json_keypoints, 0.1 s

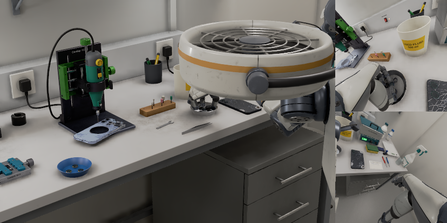R 434 86 163, 0 0 -100, 100 0 0, 96, tips 15 -12 123, 21 106 124, 4 106 125, -13 107 122, -28 104 102. L 539 426 4, 20 -6 -98, -14 -99 3, 4, tips 17 -33 107, 19 -58 108, 6 -45 65, -10 -42 58, -22 -41 52. Camera -1162 350 691, 92 11 -37, 11 -99 -2
{"right": {"points": [434.4, 86.1, 282.9, 376.3, 86.1, 163.0, 492.3, 86.1, 162.9], "thumb": [14.9, -12.0, 123.1], "index": [21.1, 105.6, 124.2], "middle": [3.9, 106.3, 125.3], "ring": [-12.6, 106.7, 121.6], "little": [-28.2, 104.3, 102.2]}, "left": {"points": [514.4, 433.0, 121.5, 537.0, 414.1, 4.6, 540.4, 437.4, 3.9], "thumb": [17.3, -32.9, 106.6], "index": [18.7, -58.4, 107.9], "middle": [6.4, -44.5, 64.5], "ring": [-10.3, -41.9, 57.7], "little": [-21.8, -41.3, 51.9]}}

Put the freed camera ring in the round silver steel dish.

{"right": {"points": [434.3, 85.9, 283.1, 376.3, 86.0, 163.1, 492.3, 85.9, 163.1]}, "left": {"points": [513.0, 432.8, 119.5, 536.6, 416.7, 2.5, 539.3, 436.5, 2.0], "thumb": [17.1, -35.8, 104.6], "index": [19.4, -53.9, 105.6], "middle": [6.4, -44.6, 64.5], "ring": [-10.5, -42.1, 57.6], "little": [-21.2, -40.4, 52.4]}}
